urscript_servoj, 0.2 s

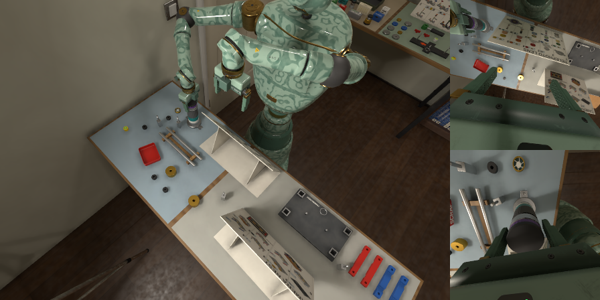R joints 79 62 -99 109 101 -85 -25, 405 -316 937, -1 1 -100, -99 -15 1, 69. L joints 126 4 -101 65 163 -119 101, 476 -2 1294, 0 0 -100, 0 100 0, 110. Torso joints 412. Base. Camera 924 343 1941, -38 -30 -87, -66 75 2
servoj([1.3789, 1.0859, -1.7245, 1.8953, 1.7706, -1.4888, -0.4367]) # right
rq_move(96) # right
servoj([2.2005, 0.0618, -1.7555, 1.1332, 2.8433, -2.0786, 1.7574]) # left
rq_move(0) # left
set_torso([0.412])
set_base([0.000, 0.000, 0.0000])

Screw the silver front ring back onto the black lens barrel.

servoj([1.3493, 1.0908, -1.6884, 1.8992, 1.7646, -1.5036, -0.9126]) # right
